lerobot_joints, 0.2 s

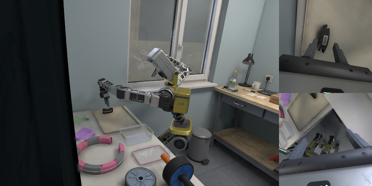R joints 57 119 -7 130 -33 82 17, 240 -267 329, 38 40 -83, 37 -89 -26, 110. L joints 92 6 -90 40 -77 94 -100, 565 54 92, -15 -15 -98, -70 71 0, 45. Torso joints 300. Base. Camera -124 1368 705, 27 -91 -32, -95 -31 6
{"right_j1.pos": 56.9, "right_j2.pos": 118.7, "right_j3.pos": -7.4, "right_j4.pos": 129.8, "right_j5.pos": -33.4, "right_j6.pos": 81.8, "right_j7.pos": 17.5, "right_grip.pos": 100, "left_j1.pos": 92.2, "left_j2.pos": 5.6, "left_j3.pos": -89.5, "left_j4.pos": 40.1, "left_j5.pos": -77.0, "left_j6.pos": 94.3, "left_j7.pos": -100.1, "left_grip.pos": 41, "t1.pos": 300.1, "forward.pos": 0.0, "left.pos": 0.0, "turn_left.pos": 0.0}

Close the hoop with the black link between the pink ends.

{"right_j1.pos": 56.9, "right_j2.pos": 118.7, "right_j3.pos": -7.4, "right_j4.pos": 129.8, "right_j5.pos": -33.4, "right_j6.pos": 81.8, "right_j7.pos": 17.5, "right_grip.pos": 100, "left_j1.pos": 91.8, "left_j2.pos": 5.7, "left_j3.pos": -89.6, "left_j4.pos": 40.3, "left_j5.pos": -77.1, "left_j6.pos": 93.8, "left_j7.pos": -100.1, "left_grip.pos": 41, "t1.pos": 300.0, "forward.pos": -0.2, "left.pos": 0.0, "turn_left.pos": 0.0}
